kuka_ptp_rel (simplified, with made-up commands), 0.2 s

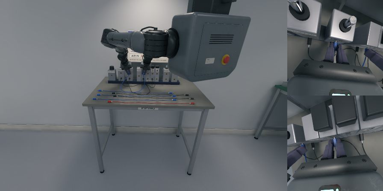R joints 99 -5 -121 65 -56 -10 11, 655 28 129, 52 -3 -85, -39 -90 -21, 13. L joints 93 28 -114 65 -38 14 -65, 711 161 126, 37 -37 -85, -40 -89 22, 13. Torso joints 618. Base. Camera -523 539 504, 82 -36 -44, -39 -92 2

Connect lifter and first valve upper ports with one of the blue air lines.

R: PTP_REL {A1 -0.12, A2 -0.14, A3 -0.21, A4 -1.68, A5 0.40, A6 0.85, A7 -1.23}
R: GRIP(0.4)
L: PTP_REL {A1 -0.12, A2 -1.42, A3 -0.08, A4 -2.43, A5 -0.15, A6 1.15, A7 -0.29}
L: GRIP(0.0)
